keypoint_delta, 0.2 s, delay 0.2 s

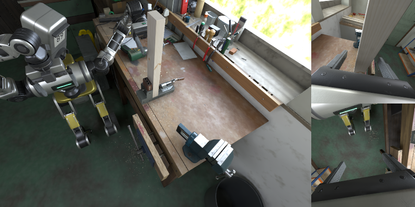R -371 481 395, 0 100 0, 88 0 47, 110. L 5 403 579, 44 40 -80, -88 0 -48, 91. Camera 1632, 4 83 56, 100 -5 0

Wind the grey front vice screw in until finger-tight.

R500500500 L514501474500499500500499500
